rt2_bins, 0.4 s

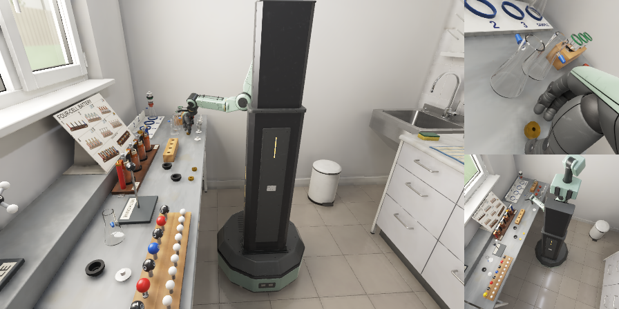R 393 478 40, 0 0 -100, 94 35 0, 42, tips 19 25 149, 31 86 150, 8 87 150, -13 49 80. Base. Camera -1231 273 627, 90 -6 -44, -6 -100 1

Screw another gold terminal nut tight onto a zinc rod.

0 128 128 113 128 127 128 192 128 134 128 128 122 128 128 123 128 128 128 128 128 128 128
